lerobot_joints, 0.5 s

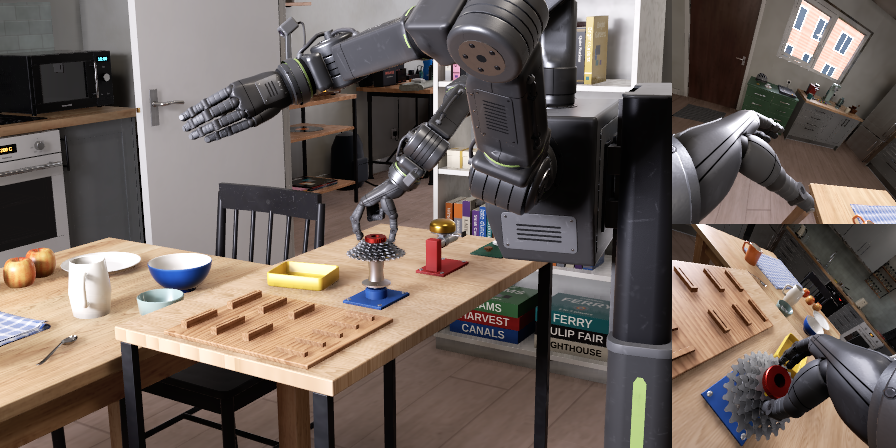R joints 116 49 -124 140 49 -69 98, 423 -139 125, 1 0 -100, 100 6 1, 53, tips 12 7 105, 20 71 105, 5 74 105, -8 33 53, -18 33 48. L joints 18 133 0 134 63 -70 170, 450 407 424, 89 4 -45, 4 -100 0, 81, tips 13 10 103, 18 -89 104, 3 -89 105, -11 -90 102, -24 -88 86. Torso joints 695. Base. Camera -246 1493 567, 41 -88 -23, -91 -41 -3
{"right_j1.pos": 115.8, "right_j2.pos": 49.2, "right_j3.pos": -124.1, "right_j4.pos": 140.2, "right_j5.pos": 49.4, "right_j6.pos": -68.6, "right_j7.pos": 97.9, "right_grip.pos": 65, "right_thumb_x.pos": 11.9, "right_thumb_y.pos": 7.3, "right_thumb_z.pos": 104.8, "right_index_x.pos": 20.3, "right_index_y.pos": 71.1, "right_index_z.pos": 105.4, "right_middle_x.pos": 5.1, "right_middle_y.pos": 74.1, "right_middle_z.pos": 105.3, "right_ring_x.pos": -8.2, "right_ring_y.pos": 33.3, "right_ring_z.pos": 53.3, "right_little_x.pos": -17.6, "right_little_y.pos": 32.7, "right_little_z.pos": 48.1, "left_j1.pos": 18.5, "left_j2.pos": 133.5, "left_j3.pos": 0.1, "left_j4.pos": 133.6, "left_j5.pos": 62.9, "left_j6.pos": -70.2, "left_j7.pos": 169.9, "left_grip.pos": 100, "left_thumb_x.pos": 12.6, "left_thumb_y.pos": 10.3, "left_thumb_z.pos": 103.3, "left_index_x.pos": 17.8, "left_index_y.pos": -89.0, "left_index_z.pos": 104.3, "left_middle_x.pos": 3.3, "left_middle_y.pos": -89.5, "left_middle_z.pos": 105.3, "left_ring_x.pos": -10.6, "left_ring_y.pos": -90.1, "left_ring_z.pos": 102.1, "left_little_x.pos": -23.7, "left_little_y.pos": -87.9, "left_little_z.pos": 85.7, "t1.pos": 695.1, "forward.pos": 0.0, "left.pos": 0.0, "turn_left.pos": 0.0}

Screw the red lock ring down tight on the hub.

{"right_j1.pos": 115.1, "right_j2.pos": 60.8, "right_j3.pos": -123.8, "right_j4.pos": 134.9, "right_j5.pos": 62.9, "right_j6.pos": -43.1, "right_j7.pos": 45.9, "right_grip.pos": 62, "right_thumb_x.pos": 12.1, "right_thumb_y.pos": 7.4, "right_thumb_z.pos": 104.9, "right_index_x.pos": 20.2, "right_index_y.pos": 70.8, "right_index_z.pos": 105.4, "right_middle_x.pos": 5.5, "right_middle_y.pos": 70.6, "right_middle_z.pos": 105.2, "right_ring_x.pos": -8.2, "right_ring_y.pos": 33.3, "right_ring_z.pos": 54.7, "right_little_x.pos": -17.7, "right_little_y.pos": 32.7, "right_little_z.pos": 49.4, "left_j1.pos": 18.5, "left_j2.pos": 133.4, "left_j3.pos": 0.0, "left_j4.pos": 133.5, "left_j5.pos": 62.8, "left_j6.pos": -70.2, "left_j7.pos": 169.8, "left_grip.pos": 100, "left_thumb_x.pos": 12.6, "left_thumb_y.pos": 10.3, "left_thumb_z.pos": 103.3, "left_index_x.pos": 17.8, "left_index_y.pos": -89.0, "left_index_z.pos": 104.3, "left_middle_x.pos": 3.3, "left_middle_y.pos": -89.5, "left_middle_z.pos": 105.3, "left_ring_x.pos": -10.6, "left_ring_y.pos": -90.1, "left_ring_z.pos": 102.1, "left_little_x.pos": -23.7, "left_little_y.pos": -87.9, "left_little_z.pos": 85.8, "t1.pos": 694.8, "forward.pos": 0.1, "left.pos": 0.1, "turn_left.pos": 0.0}
